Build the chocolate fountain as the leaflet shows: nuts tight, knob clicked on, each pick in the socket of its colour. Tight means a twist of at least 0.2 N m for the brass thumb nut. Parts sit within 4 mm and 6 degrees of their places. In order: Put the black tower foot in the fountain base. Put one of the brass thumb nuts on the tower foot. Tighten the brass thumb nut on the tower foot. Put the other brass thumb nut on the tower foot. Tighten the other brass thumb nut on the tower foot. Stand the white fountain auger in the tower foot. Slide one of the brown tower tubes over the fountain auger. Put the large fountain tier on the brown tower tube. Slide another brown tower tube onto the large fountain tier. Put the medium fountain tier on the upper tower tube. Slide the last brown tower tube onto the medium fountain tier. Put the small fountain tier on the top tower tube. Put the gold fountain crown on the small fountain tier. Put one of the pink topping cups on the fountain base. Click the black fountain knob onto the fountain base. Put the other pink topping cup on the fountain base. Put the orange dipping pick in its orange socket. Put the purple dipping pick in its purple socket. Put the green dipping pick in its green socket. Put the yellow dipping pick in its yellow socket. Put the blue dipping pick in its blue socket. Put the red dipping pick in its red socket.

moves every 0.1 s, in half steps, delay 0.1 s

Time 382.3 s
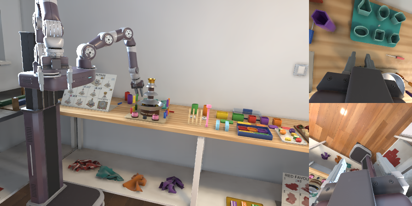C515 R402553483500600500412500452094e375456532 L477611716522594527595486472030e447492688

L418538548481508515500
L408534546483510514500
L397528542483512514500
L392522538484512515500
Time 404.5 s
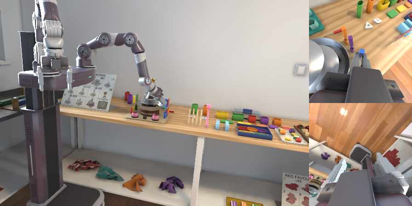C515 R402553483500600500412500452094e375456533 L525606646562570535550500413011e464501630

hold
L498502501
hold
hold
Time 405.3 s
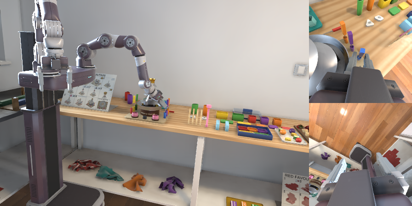C515 R402554483500600500412500452094e375456532 L525610646561571535550500413024e465505630

hold
hold
hold
L492490496
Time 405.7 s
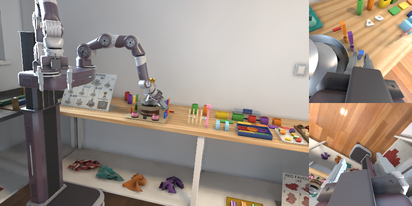C515 R402553483500600500412500452094e375456533 L524609646561571535550500413024e465504630

L482480491
L469464487507496502500
L458454483512492506500
L453448484516486510500
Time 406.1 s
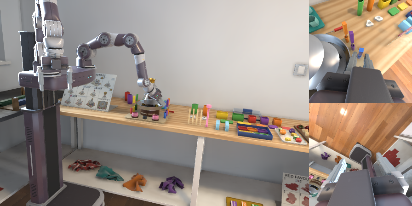C515 R402553483500600500412500452094e375456533 L521606644561570537550502414024e463500628

L449448487520482515500
L444446491519480521500
L438442496519480526500
L430440505515478531500
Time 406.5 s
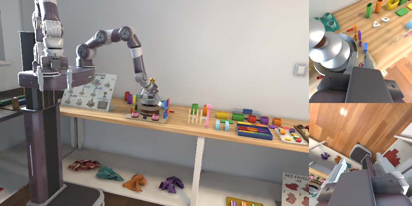C515 R402554483500600500412500452094e375456533 L511595641549570552559517421024e458491620

L425438512509478534500
L424438523503478536500
L424440533496480537500
L427446546490482536500
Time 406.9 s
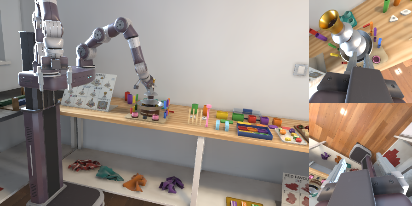C515 R402554483500600500412500452094e375456533 L498584642528574561563534430024e452479619

L430452557485484535500
L433456564478488533500
L438460566471490528500
L442462568466494522500
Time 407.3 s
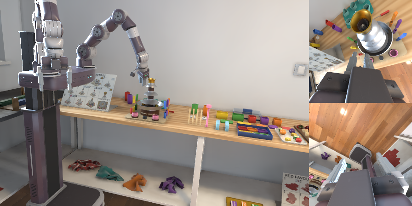C515 R402554483500600500412500452094e375456532 L482572654499584555560544433024e445466630

L446464567464498516500
L448464563465500510500
L451466557465502505500
L455466552468504498500
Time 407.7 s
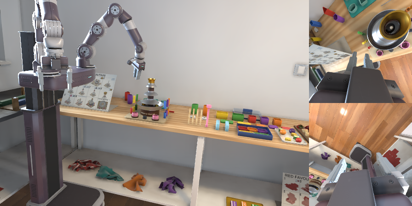C515 R402553483500600500412500452094e375456532 L471565667488594533556534424024e435457645

L456464548468506492500
L459462541471508490500
L461464534474508487500
L469470525480508488500
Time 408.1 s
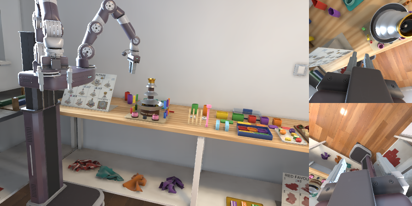C515 R402553483500600500412500452094e375456532 L462558677493599510553512416024e422450654

L477478516487506490500
hold
L496496501
hold
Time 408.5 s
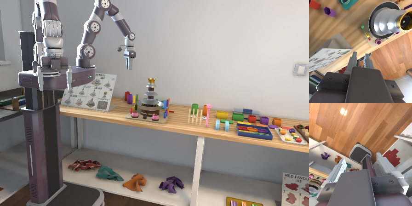C515 R402553483500600500412500452094e375456532 L457553681501600500550499414024e414448656

hold
hold
B503498502
B508496505
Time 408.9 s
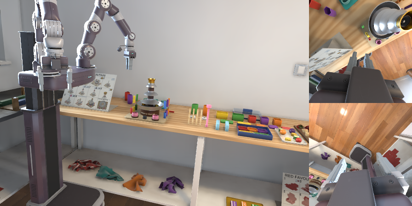C515 R402553483500600500412500452094e375456532 L457553681500600500550500414024e414448656

B514492509
B519489512
B525485515
B530483519
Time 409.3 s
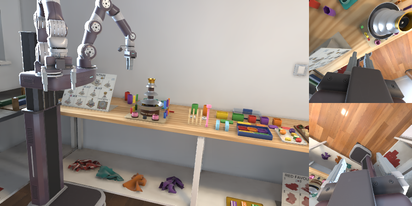C515 R407553481501600499413500450094e381456529 L458553680501600500552500415024e417448653

B535480522
B540477525
B545475528
B549473531
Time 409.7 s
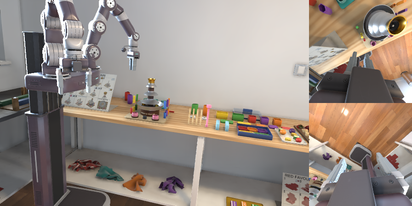C515 R428553471501600500417500444094e397456518 L466553673501600500558500418024e425448645

B553471533
B557469535
B559467537
B561466539
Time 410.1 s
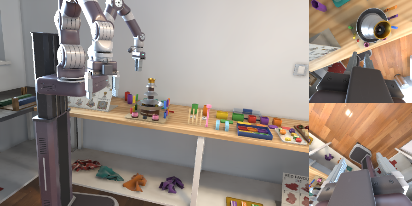C515 R454553462500600500422500438094e423456505 L475553666501600500564500423024e439448633

B564465540
B566465541
B566464541
B566464542
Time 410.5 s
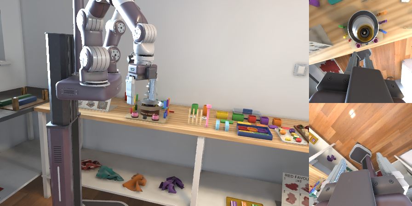C515 R496553452500600500430500428094e456456492 L490553657501600500574500432024e457448621

B566464542
B566464541
B565464540
B563465539
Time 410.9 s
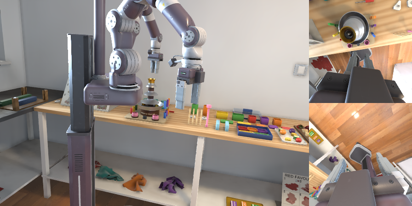C515 R532553448500600500439500421094e492456482 L504553651500600500580500441024e477448611

B560467538
B558469536
B555470534
B551472532
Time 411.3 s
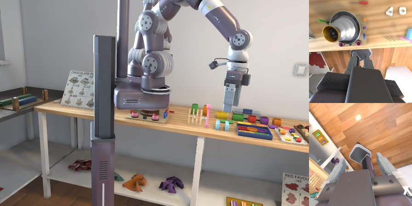C515 R574554448500600500449500414094e526456477 L521553646500600501587500451024e497448603

B546474530
B542476527
B538478523
B533481520
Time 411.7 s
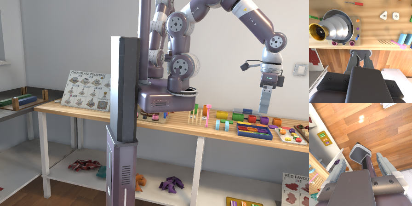C515 R601554451500600500456500410094e553456476 L532553644500600500591500458024e512448599

B527485517
B522488514
B517491511
B511493507
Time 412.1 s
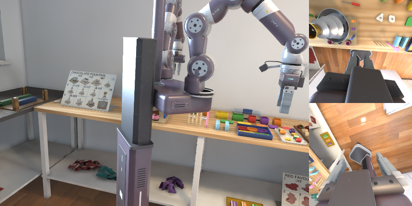C515 R621554454500600500462500408094e569456477 L541553643500600500593500464024e522448597

hold
hold
hold
hold
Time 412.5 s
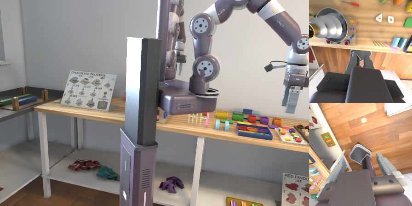C515 R625554455500600500463500407094e573456477 L543553643500600500594500465024e524448597

hold
hold
hold
hold
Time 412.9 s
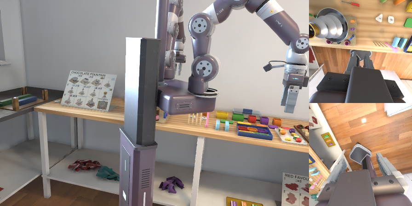C515 R625553455500600500463500407094e573456477 L542553643500600500594500465024e524448597

hold
L498508506500506502506
L498518514498512504500
L498532526496520508500
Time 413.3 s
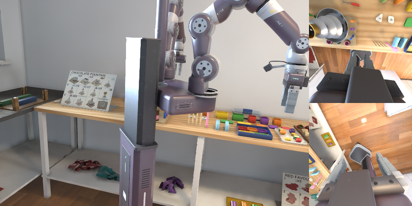C515 R625553455500600500463500407094e573456477 L542554644500600500593500464030e525448598

L498544538496528510500
L498552544496534512500
L498552548496536512500
L498550550494536512500
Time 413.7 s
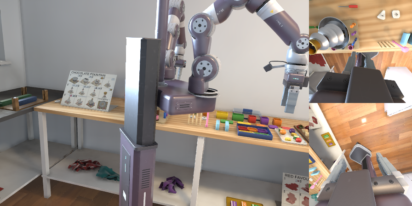C515 R625553455500600500463500407094e573456477 L542561650494600498586504450030e529454609

L496548550496536512500
L496548550496536512500
L498546552496536512500
L498546552496536512500
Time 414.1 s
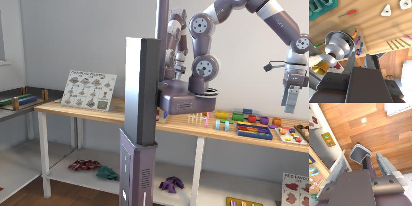C515 R625553455500600500463500407094e573456477 L541573662483598496567509427030e534464622

L498546552496536512500
L498548552496536512500
L496548552496536512500
L496548552498536512500
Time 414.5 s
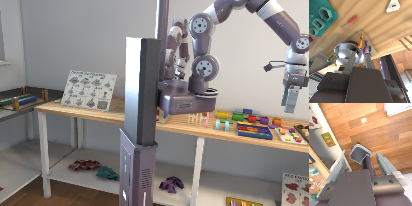C515 R625553455500600500463500407094e573456477 L541583673473596497545510411030e539477632

L498548550498536512500
L498550548496536512500
L498552546496536512500
L498556544496536510500
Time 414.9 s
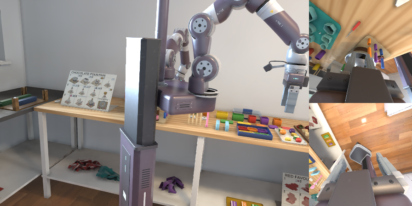C515 R625553455500600500463500407094e573456477 L541592682466594501524510403030e542490639

L498556540496536512500
L498560534496536512500
L498562530498536512500
L498564524498536512500
